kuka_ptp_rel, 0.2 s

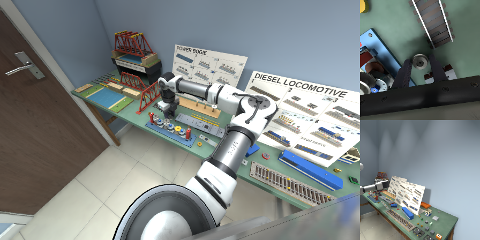R joints 60 101 -93 103 -80 84 9, 737 -77 17, 0 0 -100, 54 -84 0, 38. Torso joints 523. Base. Camera 247 -19 514, 66 -16 -73, -23 -97 0

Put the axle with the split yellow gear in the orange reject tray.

GRIP(42.8)
